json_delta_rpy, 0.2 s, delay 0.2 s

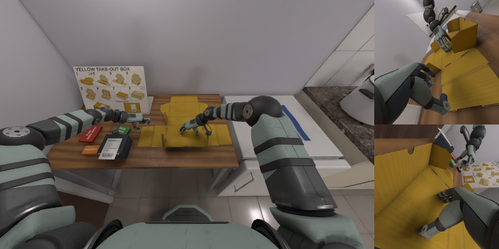R 548 -16 13, -1 3 -100, 13 99 3, 81, tips 13 -7 103, 18 89 104, 3 91 105, -11 90 102. L 566 248 58, 5 -24 -97, -40 88 -24, 32, tips 13 -9 91, 13 -70 92, 5 -37 63, -9 -33 55. Base. Head 0 52. Camera 127 1 633, 62 0 -78, 0 -100 0

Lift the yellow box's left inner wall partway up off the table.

{"right": {"middle": {"middle_x": 0.1, "middle_y": -1.2, "middle_z": -0.2}}, "left": {"position": {"x": -1.2, "y": 1.6, "z": -18.8}, "rotation": {"roll": -0.8, "pitch": 1.5, "yaw": 0.0}, "grip": 0.39}}
